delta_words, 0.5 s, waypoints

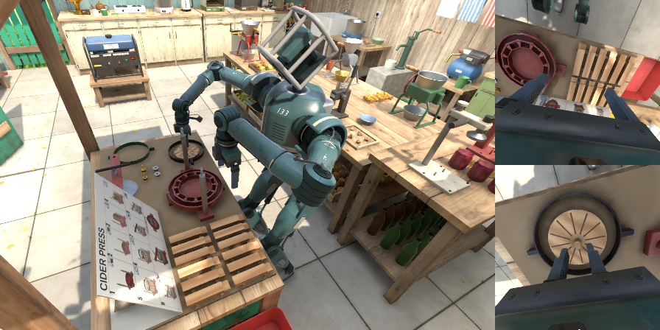R -288 773 1096, 1 100 -1, 44 -1 -90, 34. L -41 570 640, 0 100 0, 43 0 -90, 110. Base. Camera 846, 3 64 77, 100 -5 0

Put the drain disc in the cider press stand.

R right 2 down 39 near 1 tipaway 0 B500500500
